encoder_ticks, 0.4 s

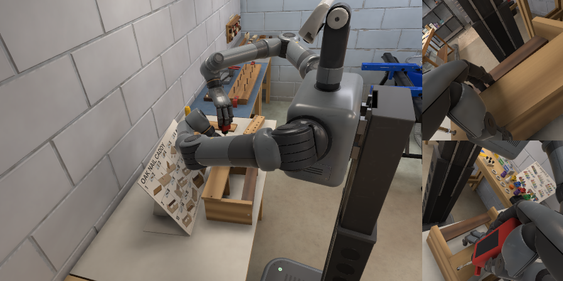R joints 74 75 -65 114 135 -83 -79, 430 -142 297, -3 1 -100, -68 73 2, 34, tips 7 21 122, 26 69 124, 6 74 125, -14 67 122. L joints 72 16 -83 57 -67 94 61, 419 -61 127, -3 7 -100, 99 14 -2, 80, tips 17 1 123, 28 -95 125, 6 -95 125, -17 -95 121. Torso joints 779. Base. Camera -7 775 892, 41 -72 -57, -89 -44 -8
2893,2897,1313,3349,3582,1107,1152,34,7,21,122,26,69,124,6,74,125,-14,67,122,2868,2231,1108,2698,1280,3120,2743,80,17,1,123,28,-95,125,6,-95,125,-17,-95,121,779,0,0,2048

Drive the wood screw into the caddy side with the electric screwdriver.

2884,2892,1304,3346,3570,1115,1150,19,23,72,98,23,39,113,6,53,118,-14,63,121,2869,2227,1108,2688,1281,3123,2739,80,16,1,123,28,-96,125,6,-95,125,-16,-96,121,779,0,0,2048
